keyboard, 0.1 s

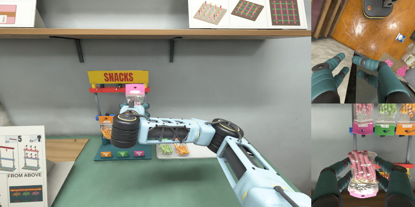R -82 235 478, -3 21 98, -100 0 -4, 43, tips 18 -29 131, 19 30 132, -19 29 131, -19 -29 131. L -571 341 -179, 6 100 -7, 55 -10 -83, 18, tips 19 -15 116, 19 -49 131, -19 -43 131, -19 -7 118. Base. Head -34 24. Camera 548, 0 41 91, 100 0 0

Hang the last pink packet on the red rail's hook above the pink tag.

R> x3
